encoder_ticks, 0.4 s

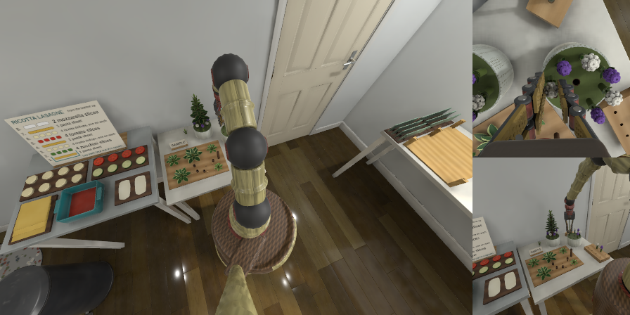R joints 45 32 27 76 0 45 23, 497 -467 139, 0 0 -100, -93 -37 0, 19. Torso joints 243. Base. Camera 13 128 960, 27 -43 -86, -84 -54 0
2561,2413,2358,2908,2048,2555,2313,19,243,0,0,2048

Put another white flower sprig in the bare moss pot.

2561,2414,2358,2908,2049,2555,2312,32,243,0,0,2048
